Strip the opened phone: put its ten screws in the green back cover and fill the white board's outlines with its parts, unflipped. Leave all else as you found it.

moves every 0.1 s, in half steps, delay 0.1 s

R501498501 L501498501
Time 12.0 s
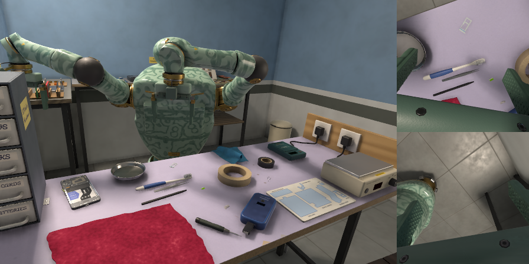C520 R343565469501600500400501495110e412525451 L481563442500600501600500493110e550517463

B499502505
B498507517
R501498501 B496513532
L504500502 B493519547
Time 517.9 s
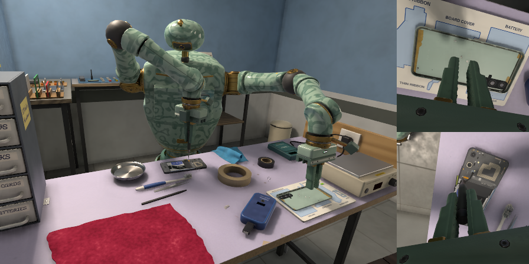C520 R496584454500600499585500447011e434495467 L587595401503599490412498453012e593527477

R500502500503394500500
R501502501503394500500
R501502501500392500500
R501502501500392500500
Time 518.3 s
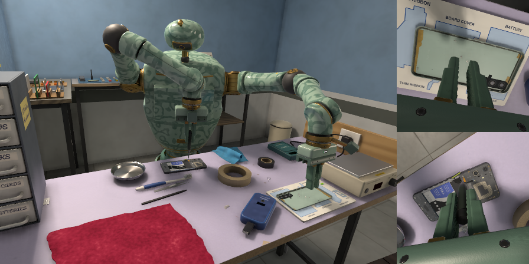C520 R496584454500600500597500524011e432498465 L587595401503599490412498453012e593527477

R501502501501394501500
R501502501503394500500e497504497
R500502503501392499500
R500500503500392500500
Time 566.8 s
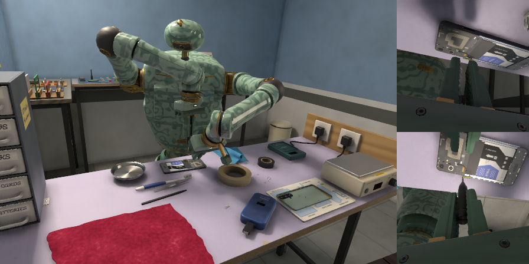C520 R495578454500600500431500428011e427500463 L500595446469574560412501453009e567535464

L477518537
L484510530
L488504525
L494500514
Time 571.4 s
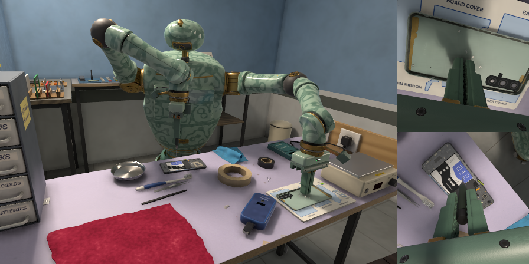C520 R485577447500600500517500598011e422494467 L585603405502600494411499454002e595530478

R486504491497608500500e490506495
R486506491497608500500
R486506491499610499500
R485506492499610499500e490504498 L499498501
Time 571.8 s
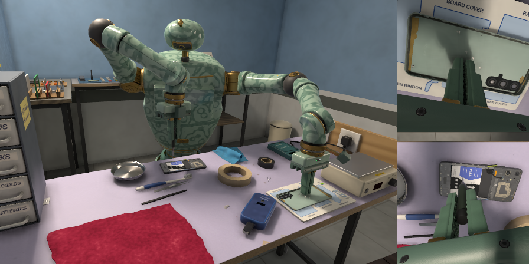C520 R482579445500600500584500554011e420494467 L585603405502600494411499454002e595530478

R485504492499608499500e485510495
R485506492499608499500
R488504492499608499500
R490502495500608500500e490508495
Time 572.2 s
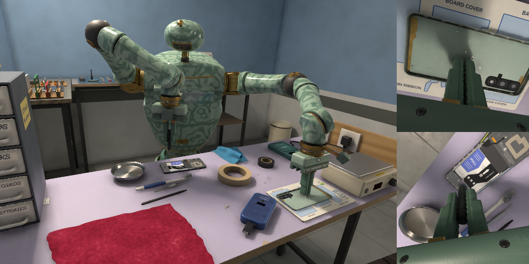C520 R479580443500600500597500475011e417495467 L585603405502600494411499454002e595530478

R493502498500608500500e490508495
R493504498499608499500
R494502500499608499500
R494500500500608500500e492506497
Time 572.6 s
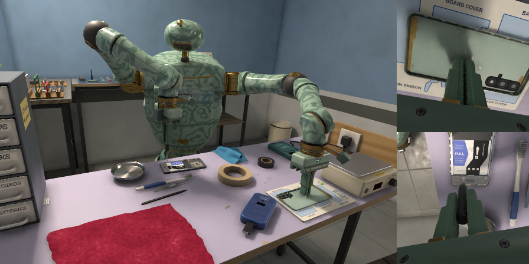C520 R477581442500600500548500412011e416496466 L585603405502600494411499454002e595530478

R496502498500600500500
R496502498499580499500
R497500500497556500500
R499498501500530500500
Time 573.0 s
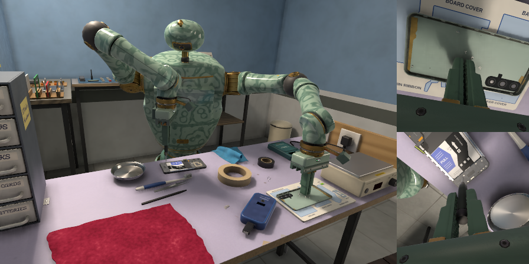C520 R476581442500600500483500402011e415496466 L585603405502600494411499454002e595530478

hold
hold
hold
L499498501500500500510
hold
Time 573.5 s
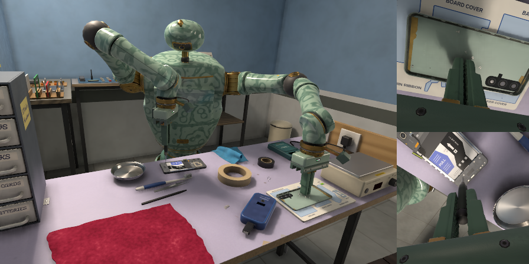C520 R476581442500600500475500403011e415496466 L585603405502600494411499454002e595530478

hold
hold
hold
hold
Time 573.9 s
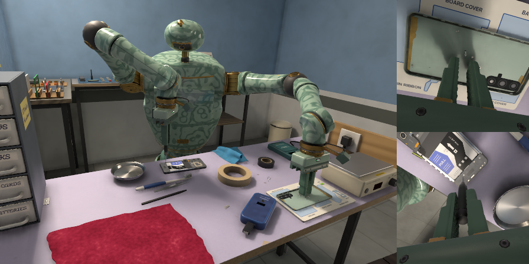C520 R476581442500600500475500403011e415496466 L585603405502600494411499454012e595530478

hold
L501490501
L501480501
L499466501
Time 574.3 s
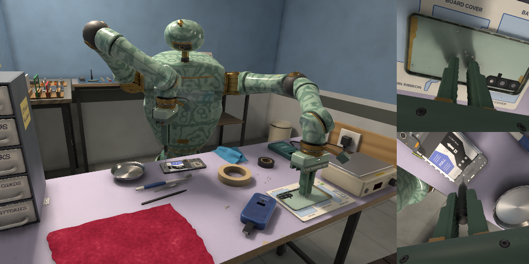C520 R476582442500600500475500403011e415496466 L585602405502600494411499454012e595530478

L499458501
L499470501
hold
hold
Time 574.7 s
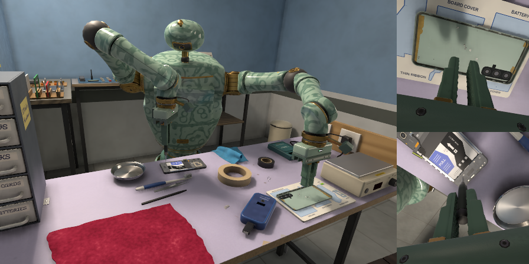C520 R476581442500600500475500403011e415496466 L585595405502600494411499454012e595526479

hold
hold
R499502501
R497508500 L501498501
R499508499
